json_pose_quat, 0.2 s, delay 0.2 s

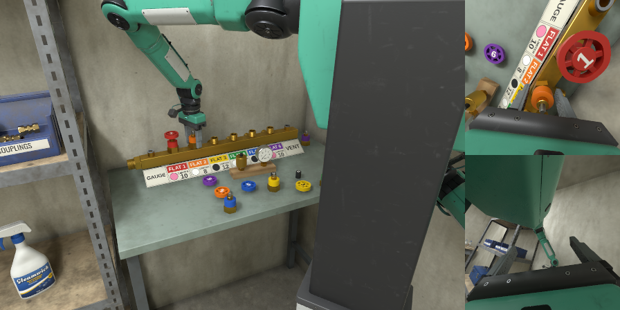R 158 25 331, -13 79 60, 90 -16 41, 110. L 318 670 105, 0 0 -100, 31 95 0, 52. Base. Camera -581 -16 609, 77 45 -45, 49 -87 -2
{"right": {"position": [0.158, 0.025, 0.331], "rotation": [0.503, -0.190, -0.406, -0.738], "gripper": 0.110}, "left": {"position": [0.318, 0.670, 0.105], "rotation": [0.001, 0.156, 0.988, -0.001], "gripper": 0.052}, "base": [0.000, 0.000, 0.000]}

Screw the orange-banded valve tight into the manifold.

{"right": {"rotation": [0.503, -0.190, -0.407, -0.738]}, "left": {"rotation": [-0.001, -0.276, 0.961, 0.002]}}
